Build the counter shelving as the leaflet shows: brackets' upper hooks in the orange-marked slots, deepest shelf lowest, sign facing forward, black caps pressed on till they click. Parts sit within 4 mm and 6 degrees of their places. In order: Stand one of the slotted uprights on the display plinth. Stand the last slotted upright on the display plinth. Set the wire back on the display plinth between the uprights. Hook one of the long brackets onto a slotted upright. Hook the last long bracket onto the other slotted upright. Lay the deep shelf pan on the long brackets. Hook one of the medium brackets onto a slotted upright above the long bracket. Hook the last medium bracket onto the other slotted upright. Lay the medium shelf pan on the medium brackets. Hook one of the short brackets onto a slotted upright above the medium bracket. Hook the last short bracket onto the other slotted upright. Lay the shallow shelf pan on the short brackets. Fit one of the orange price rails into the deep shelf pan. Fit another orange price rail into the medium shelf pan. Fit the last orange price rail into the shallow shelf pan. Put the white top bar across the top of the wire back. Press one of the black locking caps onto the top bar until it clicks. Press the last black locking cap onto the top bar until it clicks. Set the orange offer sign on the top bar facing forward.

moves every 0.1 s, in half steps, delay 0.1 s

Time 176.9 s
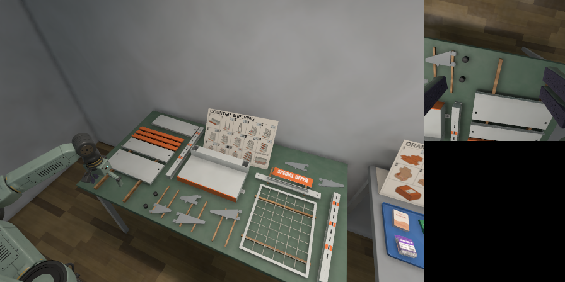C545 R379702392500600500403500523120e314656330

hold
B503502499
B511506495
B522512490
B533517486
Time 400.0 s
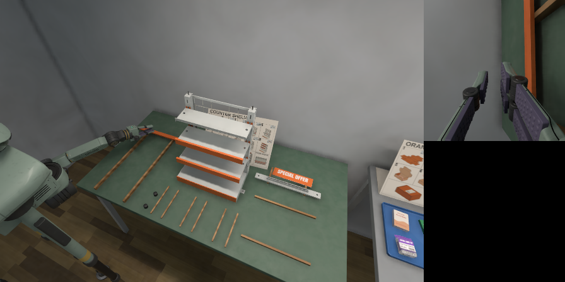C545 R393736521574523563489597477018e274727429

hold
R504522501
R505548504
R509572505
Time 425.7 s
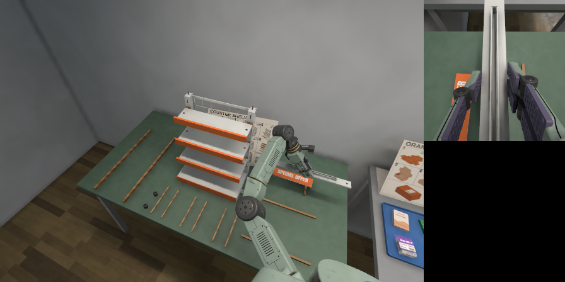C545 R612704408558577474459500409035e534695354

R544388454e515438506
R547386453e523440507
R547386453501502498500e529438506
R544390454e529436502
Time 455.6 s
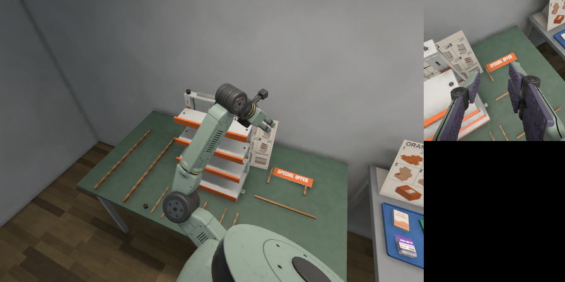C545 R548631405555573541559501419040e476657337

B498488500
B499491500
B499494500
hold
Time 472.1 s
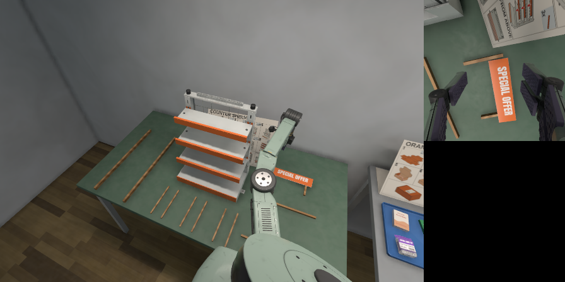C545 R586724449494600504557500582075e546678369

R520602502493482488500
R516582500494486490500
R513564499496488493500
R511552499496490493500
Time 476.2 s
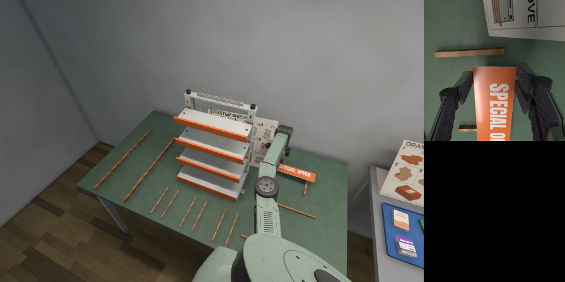C545 R590746449505600498546500589059e546690370

R475416485521498491500
R474408480522498489500
R471398477524496488500
R467386476526496489500
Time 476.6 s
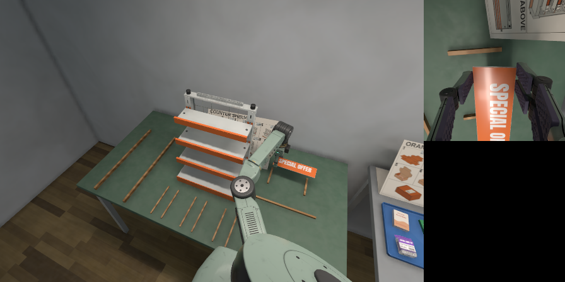C545 R584727446511598516544481588059e521685367

R463380475526496489500
R461376477529496487500
R461380477529496487500
R459378476530494488500
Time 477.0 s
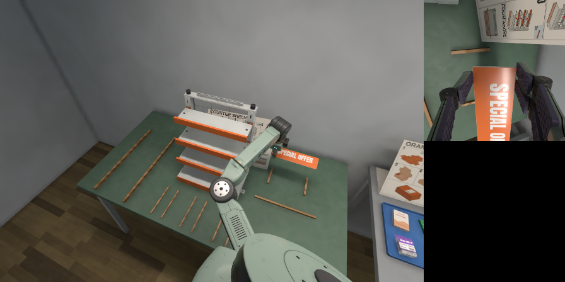C545 R576701440519591536538459583059e503677360

R459382476529494487500
R457380477529494487500
R454382479529492487500e447478458
R450382478529492487500e453480460
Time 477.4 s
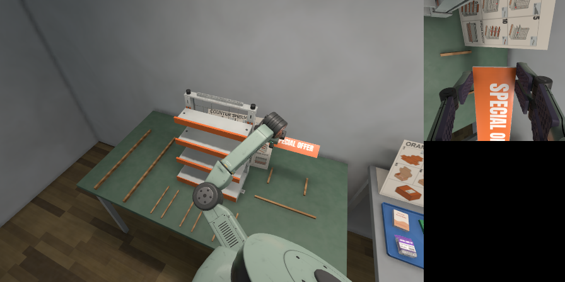C545 R567676436524579556530439573059e491670351

R448384477529490487500
R442386477529488487500
R433392479527486485500
R423400485525484484500
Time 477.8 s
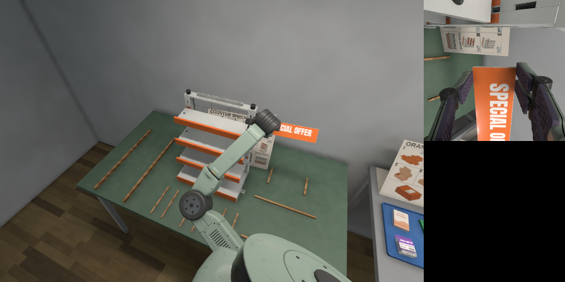C545 R555653431526564573517423561059e481667342

R410416495523484486500
R398430509522486488500
R389446525524492488500
R388458537526498491500
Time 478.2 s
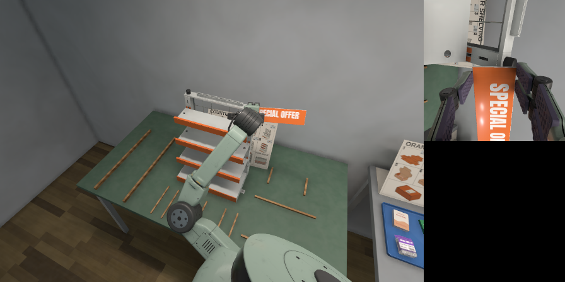C545 R535637432524548584504413549059e473669333

R385466547527502493500
R390472552528504497500
R386476559530506498500
R389480562530508498500
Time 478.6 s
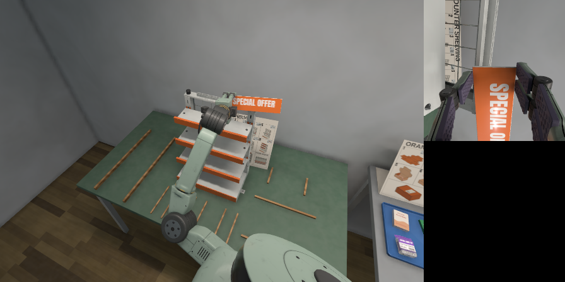C545 R510630443528530591503405531059e469679331

R393484563529508500500
R394484566529510500500
R396486566529510500500
R398490567529510502500
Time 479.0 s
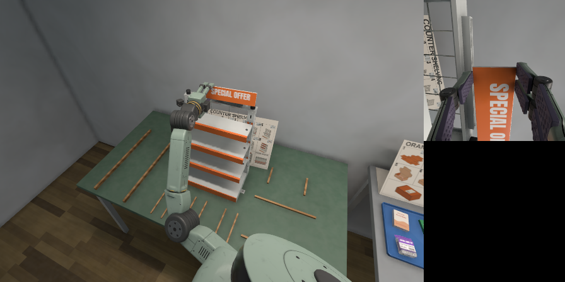C545 R488627457536511593504401510059e472684336

R418494564525508501500
R441496560520506502500
R480502550510504501500
R504504538
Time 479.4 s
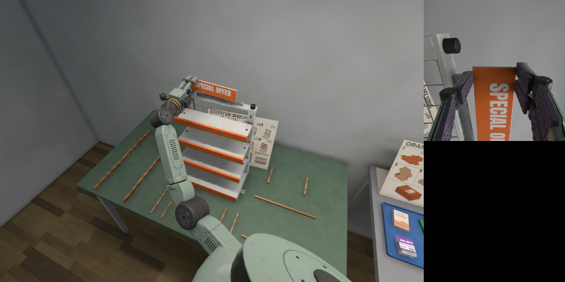C545 R475627469541499591506400496059e481678345

R512502522500498500500
hold
hold
hold
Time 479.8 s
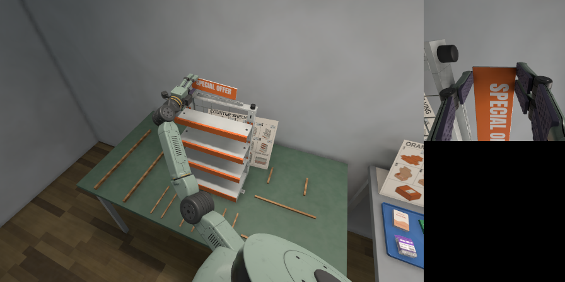C545 R476627472540499591506400496059e483677347

R500502500
R498504499
R499506498
R501508498
R502510501
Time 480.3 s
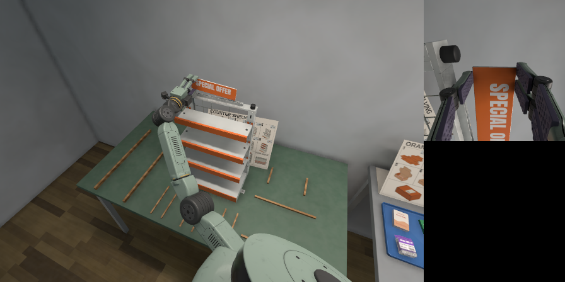C545 R476628471541499591506400496059e483678346

R500512500
R500512500
R500512500
R500510500
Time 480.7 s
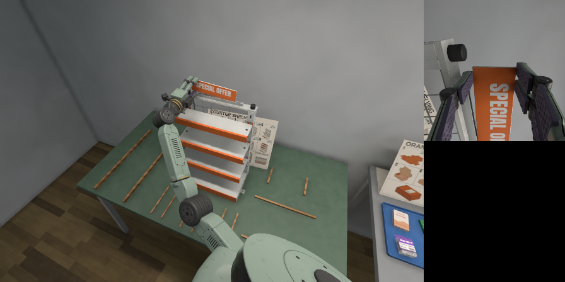C545 R476631471541499591506400496059e482681346

R500508500
hold
hold
hold
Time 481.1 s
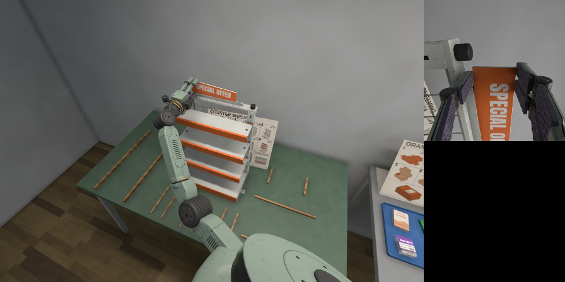C545 R476632471541499591506400496059e482682346

R500500500500500500510
R500500500500500500505
hold
hold
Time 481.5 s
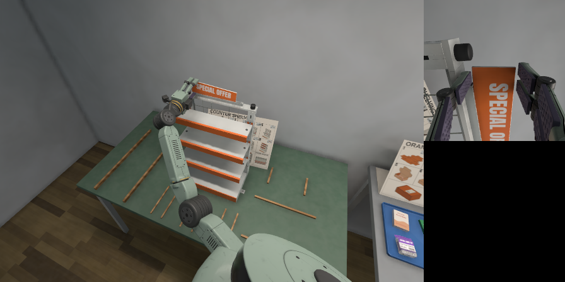C545 R476632471541499591506400496064e482682346

R495500495
R490500483
R487500471
R487500465
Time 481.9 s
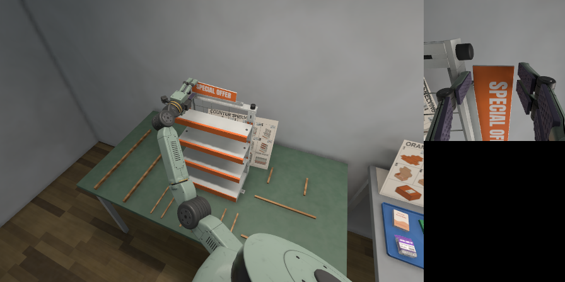C545 R475632468540499591506400496064e479684344

R486500467
R489500474
R492502483
hold
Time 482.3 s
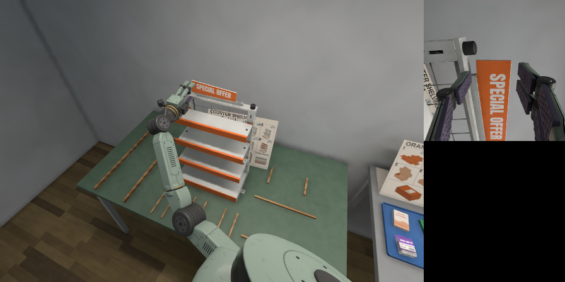C545 R472632463540499591506400496064e475687340

R499500498
hold
hold
R507482483502510494460
R517464463501520488460
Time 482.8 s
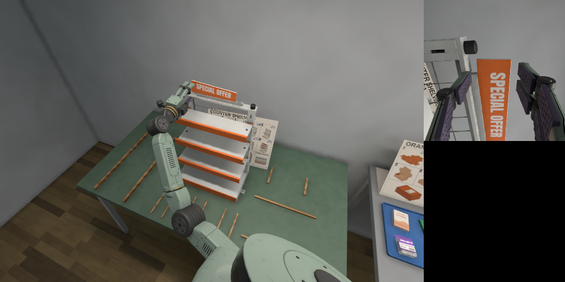C545 R472632462541499591505400496064e475687340

R523446448502528484460
R528438439503534482500
R535426427504542478500
R542416418505548476500
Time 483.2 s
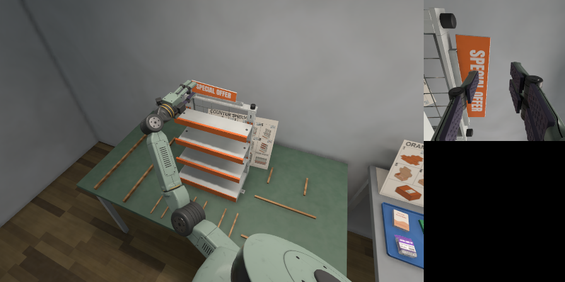C545 R477620451559491580492400495035e476681340

R545410413507552475500
R545414415507554475500
R545414413506554473500
R549412414506556471500
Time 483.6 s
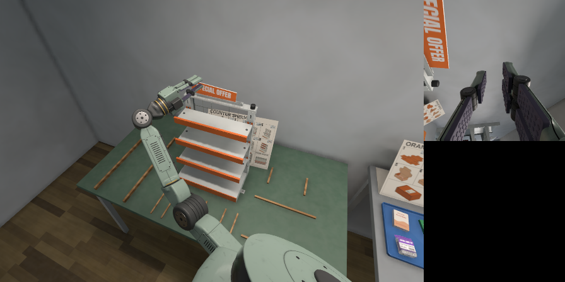C545 R486602433581475553473404497022e480670342

R552412413506558471500
R555414416507560469500
R558414419507560467500
R560420421507562467500
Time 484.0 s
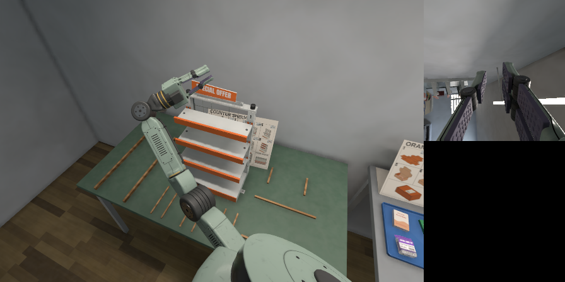C545 R496584415588455517453412509022e488665347

R562426428509562467500e563514551
R564432435510564465500
R562444451508562463500
R553454461509562461500
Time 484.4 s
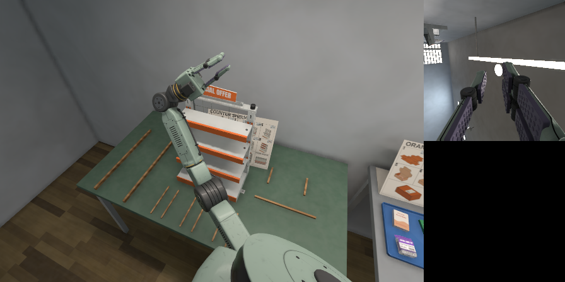C545 R509569400573436477441424527022e502669357

R541464474510560457500
R527472485509556455500
R514482496510554451500
R500488506508552448500
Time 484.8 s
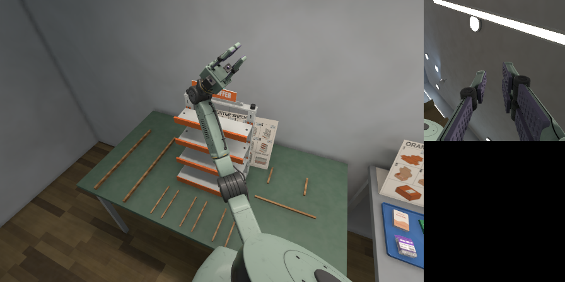C545 R516562395535421449436440549022e523672366

R487494515509548446500
R476502525507546444500
R468512533507544444500
R466522540506544443500
